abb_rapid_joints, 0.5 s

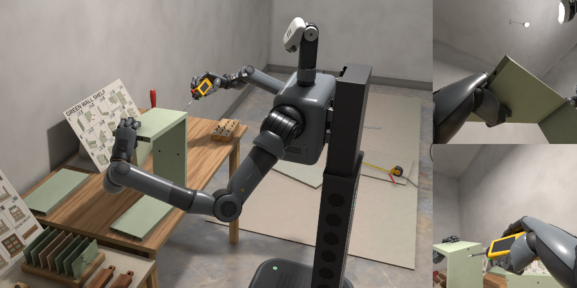R joints -2 49 8 129 114 -33 -1, 513 -150 331, 14 94 -32, 78 9 62, 36, tips 17 23 123, 26 74 125, 6 79 125, -15 73 121. L joints 19 36 28 85 143 -83 -65, 548 312 361, 29 -95 -15, 0 15 -99, 11, tips 16 -32 123, 25 -60 124, 6 -60 124, -14 -60 121. Torso joints 619. Base. Camera -266 1525 1092, 34 -80 -48, -92 -39 -1
T_ROB_R: MoveAbsJ [-1.5,49.3,7.5,129.0,114.3,-32.9,-1.3], vmax, fine, tool0;
T_ROB_R: g_MoveTo 36.4;
T_ROB_R: Set_thumb [16.5,23.2,123.2];
T_ROB_R: Set_index [25.9,73.6,124.9];
T_ROB_R: Set_middle [5.6,78.5,124.5];
T_ROB_R: Set_ring [-14.9,73.2,120.6];
T_ROB_L: MoveAbsJ [19.0,36.3,27.6,84.5,143.0,-82.9,-64.6], vmax, fine, tool0;
T_ROB_L: g_MoveTo 10.8;
T_ROB_L: Set_thumb [15.8,-32.4,122.6];
T_ROB_L: Set_index [24.6,-59.5,124.1];
T_ROB_L: Set_middle [5.6,-60.0,124.0];
T_ROB_L: Set_ring [-13.8,-60.2,121.0];
Set_torso [618.7];
Set_base [0.0,0.0,0.0];

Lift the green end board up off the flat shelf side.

T_ROB_R: MoveAbsJ [5.2,52.3,-7.3,131.2,104.0,-16.8,8.4], vmax, fine, tool0;
T_ROB_R: g_MoveTo 21.9;
T_ROB_R: Set_thumb [25.1,76.4,91.7];
T_ROB_R: Set_index [22.0,35.7,109.0];
T_ROB_R: Set_middle [6.6,57.7,117.6];
T_ROB_R: Set_ring [-18.0,72.5,120.7];
T_ROB_L: MoveAbsJ [21.0,31.8,33.7,74.7,143.1,-90.7,-64.9], vmax, fine, tool0;
T_ROB_L: g_MoveTo 0.0;
T_ROB_L: Set_thumb [25.9,-83.5,87.6];
T_ROB_L: Set_index [21.7,-27.9,106.2];
T_ROB_L: Set_middle [5.6,-42.4,114.9];
T_ROB_L: Set_ring [-12.8,-50.9,117.4];
Set_base [0.0,0.0,-0.1];
